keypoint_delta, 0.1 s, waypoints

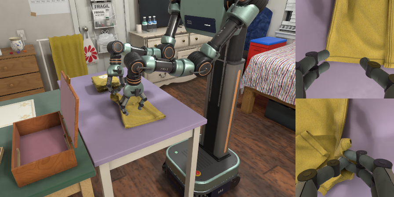R -185 483 1010, -4 95 -31, -88 -18 -45, 0, tips 0 -3 141, 12 7 144, -12 7 145. L -82 480 825, -9 98 18, 89 0 46, 51, tips 0 35 146, 12 -34 147, -12 -34 147. Base. Camera 563, -1 46 89, 100 3 0

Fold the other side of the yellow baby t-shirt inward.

R517502515498495488498494488t500515491i500485493m500485492 L501500499494499499502498504t500500500i500500500 B500499500
